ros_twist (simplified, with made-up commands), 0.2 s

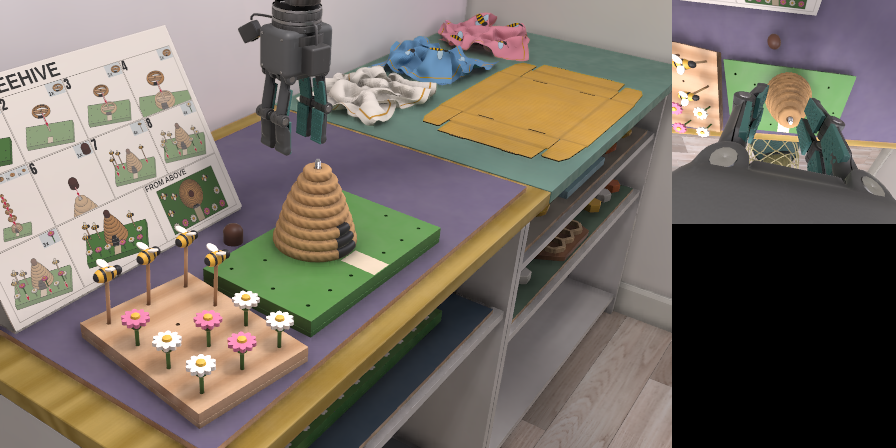R 750 -226 961, 0 0 -100, -45 -90 0, 50. Camera 350 752 1414, 28 -83 -49, -94 -35 5

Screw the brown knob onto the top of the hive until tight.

twist: {linear: {x: 0.208, y: 0.021, z: -0.070}, angular: {x: 0.01, y: 0.00, z: 0.29}}
gripper: {position: 0.041}
